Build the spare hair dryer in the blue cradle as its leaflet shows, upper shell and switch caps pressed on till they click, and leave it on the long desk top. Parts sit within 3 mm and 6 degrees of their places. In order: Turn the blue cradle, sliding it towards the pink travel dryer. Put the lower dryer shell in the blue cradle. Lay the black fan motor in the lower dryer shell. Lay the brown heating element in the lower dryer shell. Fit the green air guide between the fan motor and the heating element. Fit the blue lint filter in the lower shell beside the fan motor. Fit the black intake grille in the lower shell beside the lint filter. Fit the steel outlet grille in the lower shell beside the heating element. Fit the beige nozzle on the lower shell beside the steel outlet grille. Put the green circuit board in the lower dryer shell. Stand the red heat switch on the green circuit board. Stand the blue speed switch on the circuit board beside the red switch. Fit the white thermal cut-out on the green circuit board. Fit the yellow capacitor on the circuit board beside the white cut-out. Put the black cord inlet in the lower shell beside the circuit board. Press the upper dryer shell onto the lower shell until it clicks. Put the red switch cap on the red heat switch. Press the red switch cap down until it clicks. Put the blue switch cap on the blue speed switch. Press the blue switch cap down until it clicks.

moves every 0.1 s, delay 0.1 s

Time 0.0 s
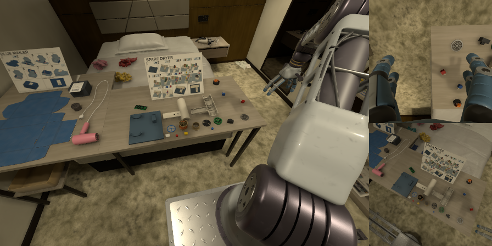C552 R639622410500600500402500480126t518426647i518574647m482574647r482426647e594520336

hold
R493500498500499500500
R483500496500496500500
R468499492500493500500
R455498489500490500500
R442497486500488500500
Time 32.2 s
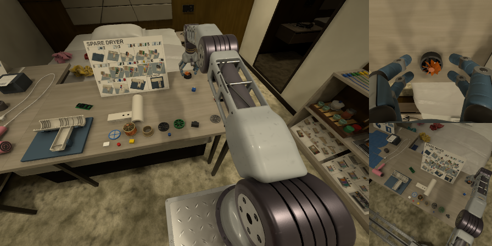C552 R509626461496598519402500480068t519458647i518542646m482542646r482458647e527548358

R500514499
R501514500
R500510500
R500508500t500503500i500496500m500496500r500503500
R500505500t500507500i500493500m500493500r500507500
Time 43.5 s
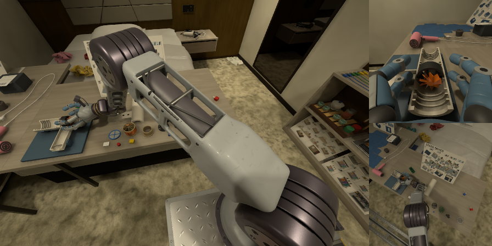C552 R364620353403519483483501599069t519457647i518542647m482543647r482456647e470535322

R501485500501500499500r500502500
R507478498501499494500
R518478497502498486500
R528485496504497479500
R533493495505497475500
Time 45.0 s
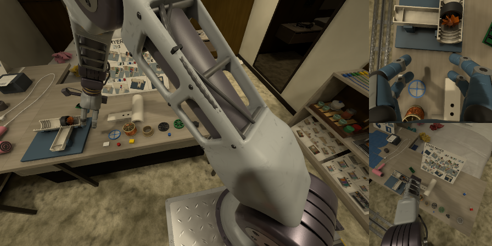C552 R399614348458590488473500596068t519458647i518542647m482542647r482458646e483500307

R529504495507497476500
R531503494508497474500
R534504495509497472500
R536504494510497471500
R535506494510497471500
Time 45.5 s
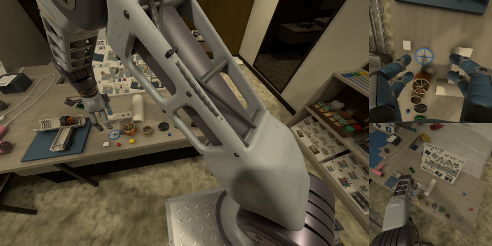C552 R416615346500600500467500595068t519458647i518542647m482542647r482458646e481498301

R533507494510497473500
R526511495508497478500
R519515496506498484500
R511514498504499490500
R505508498
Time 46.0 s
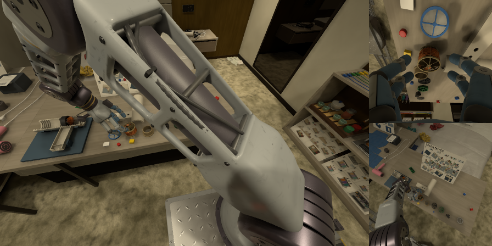C552 R431621344537592515463500593068t519458647i518542647m482542647r482458646e472504297

hold
hold
hold
R499504500
R498508499
R498512499
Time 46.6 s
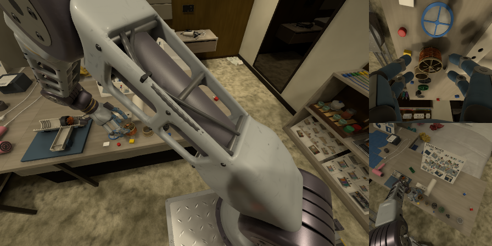C552 R431623343538591515463500593068t519458647i518542647m482542647r482458646e471505297

R498514499
R499515500
R500514499
R500512500
R500509500t500502500i500498500m500498500r500502500
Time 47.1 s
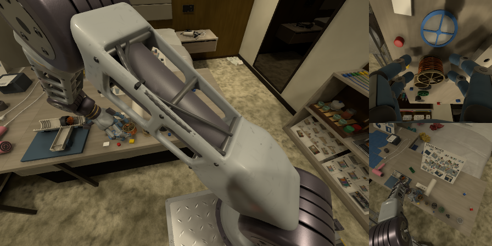C552 R431630343538591515463500593068t519458647i518542647m482542647r482458646e469509298

R500506500t500505500i500495500m500495500r500505500
R500504500t500508500i500491500m500492500r500509500
R500503500t500510500i500489500m500490500r500511500
Rt500502500i500496500m500496500r500503500
Rt500507498i500490498m500489498r500511498
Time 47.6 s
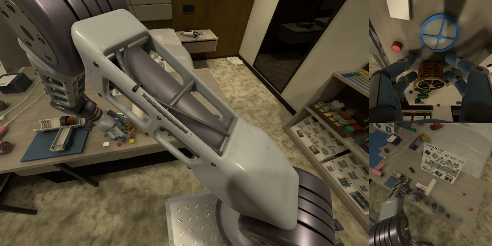C552 R431632343537591515463500593050t519467647i518533647m482535647r482466646e468511299

Rt500512497i500483496m500480495r500519496
Rt500516496i500478494m500475493r500524494
Rt500511497i500484495
Rt500493502i500510503m500496500r500504500
Ri500516505m500495500r500505500
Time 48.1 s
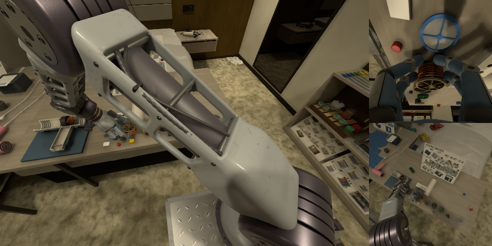C552 R431632343537591515463500593017t519480643i518514642m482533646r482467646e468511299

Rm500494500
Rt500497501m500493500r500507500
Rm500492500r500508500
Rm500491499r500509499
R500499500m500490498r500510499
R500492500m500489498r500511499
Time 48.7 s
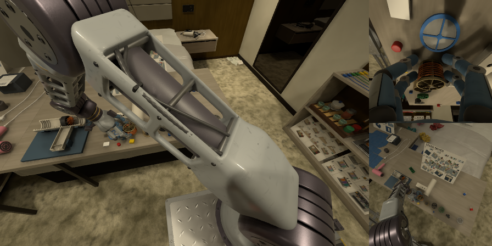C552 R431632343538591515463500593042t519471646i518529646m482533648r482467647e468510298

R498483500498500500500m500488498
R491469501495501502500r500511498
R483459503491501506500m500488498r500512498
R470452504485502511500r500513497
R459451505479502516500m500487497
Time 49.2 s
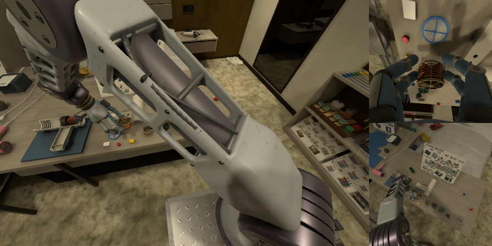C552 R425618343532594506464506593042t519471646i518529646m482532647r482467648e472506298

R452455506477503521500r500514496
R449461506478503524500m500486497
R448471506480503527500m500485497r500515496
R447480506483504529500
R447492505486506530500m500484496r500516496
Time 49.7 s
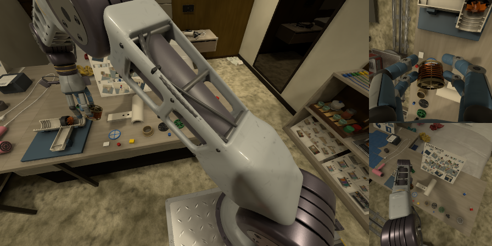C552 R396597345488594468460525588042t519471646i518529646m482532647r482468647e475510309

R446502504489507531500m500483496
R445508505492509532500r500517496
R445510504495510532500m500482495
R448510504498512530500
R451510503500513527500m500481495r500518495
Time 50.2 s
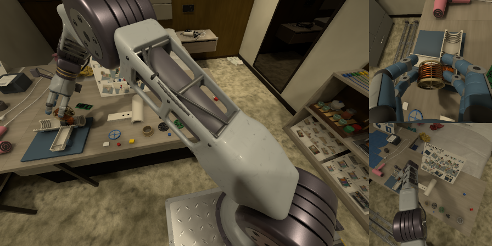C552 R369598347441571462461517591042t519471646i518529646m482532647r482468647e474517314

R454510503502514524500r500519495
R458513502503514521500m500481495
R465521502503513517500m500480495r500520495
R472530501502511512500
R483533501501507507500m500479494
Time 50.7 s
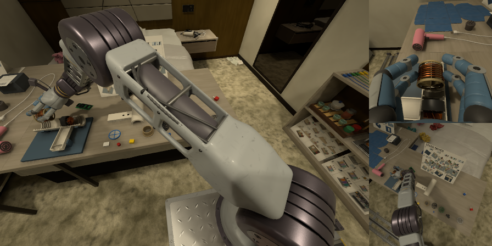C552 R346606349412544482480501598042t519471646i518529646m482532647r482468647e466528313

R493529500r500521494
R499518500m500478494r500522494
R500507499500501501500
Rm500477494r500523494
hold
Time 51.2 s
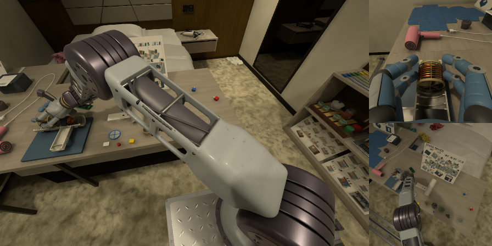C552 R344614349410541485483500599042t519471646i518529646m482532647r482468647e464534313

Rr500524493
Rm500476493
R499499500501499498500
R499499500502498496500m500475493r500525493
R499500500
R500503500m500474492r500526492
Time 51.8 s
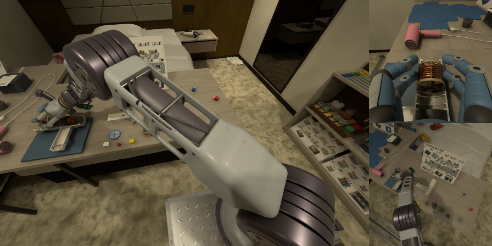C552 R344614349412545484482499598042t519471646i518529646m482532647r482468647e464533313

R500504500
R500504500r500527492
R500503500m500473492
R500504500r500528492
R500505500
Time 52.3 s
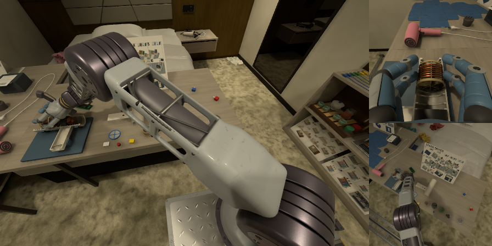C552 R344616349412545484482499598042t519471646i518529646m482532647r482468647e463535313

R500506500m500472491r500528491
R500505500m500471491r500529491
R500504500
hold
Rm500470490r500530490
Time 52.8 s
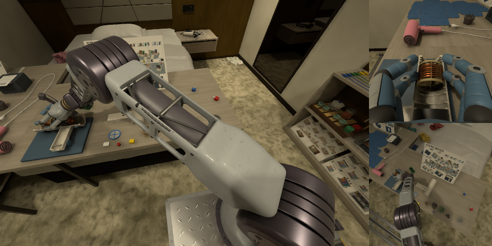C552 R344618349412545484482499598042t519471646i518529646m482532647r482469647e463536313

hold
Rm500469490r500531490
Rm500498500r500502500
Rt500493502i500507502m500504502r500496502
Rt500479504i500521504m500516503r500484503
Rt500465502i500531502m500532501r500468501
Rt500465498i500538498m500535498r500464498
Rt500476496m500525497r500475497
